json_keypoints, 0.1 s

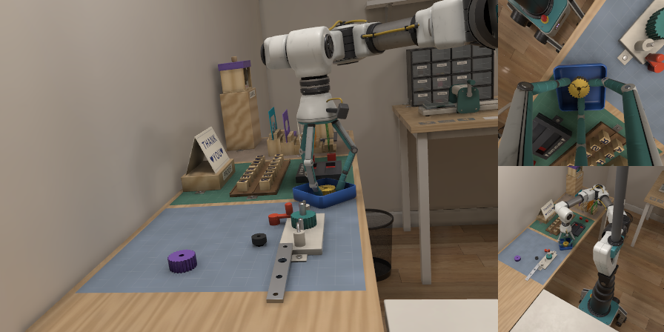R 416 -105 23, 0 0 -100, 98 19 0, 41, tips 0 -31 199, 21 12 200, -21 13 199. Camera 339 812 311, 24 -94 -23, -97 -22 -12
{"arm": {"points": [416.6, -104.5, 142.9, 386.7, -110.4, 22.9, 446.3, -98.9, 22.8], "thumb": [0.0, -31.4, 199.2], "index": [21.3, 11.8, 199.7], "middle": [-21.0, 12.8, 199.1]}}

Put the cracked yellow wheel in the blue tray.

{"arm": {"points": [416.6, -104.5, 143.0, 382.7, -111.1, 23.0, 450.1, -98.1, 22.9], "thumb": [0.0, -35.4, 199.2], "index": [26.3, 14.8, 199.7], "middle": [-26.0, 15.8, 199.1]}}
